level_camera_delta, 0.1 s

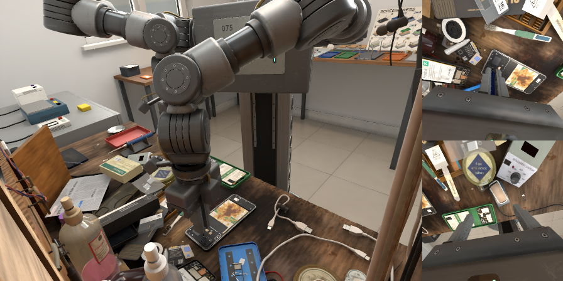R -120 333 637, 0 100 0, -69 0 73, 88. L -63 382 369, 0 100 0, 54 1 84, 8. Base. Camera 425, -5 47 88, 99 11 0

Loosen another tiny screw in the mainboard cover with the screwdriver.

R500500499 L500503500500436500492 B500500500
